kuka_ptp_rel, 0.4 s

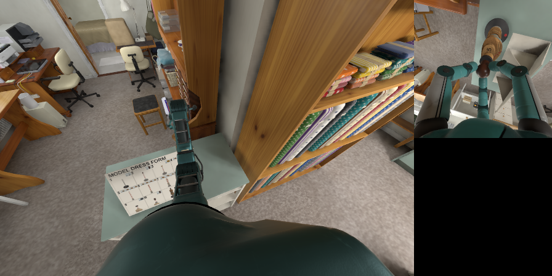R joints 13 40 88 2 -78 -165, 655 -95 1105, 21 15 -97, -91 39 -13, 27, tips 0 -21 152, 19 11 152, -19 11 152. Torso joints 794. Base. Head -24 52. Camera 98 -30 1682, 56 -25 -79, -41 -91 0

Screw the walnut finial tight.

PTP_REL {A1 -8.61, A2 1.70, A3 -3.49, A4 -33.08, A5 -9.52, A6 36.41}
GRIP(9.0)
SET_thumb({thumb_x 0.0, thumb_y 5.5, thumb_z -2.3})
SET_index({index_x -5.7, index_y -3.0, index_z -2.4})
SET_middle({middle_x 6.3, middle_y -3.3, middle_z -3.0})
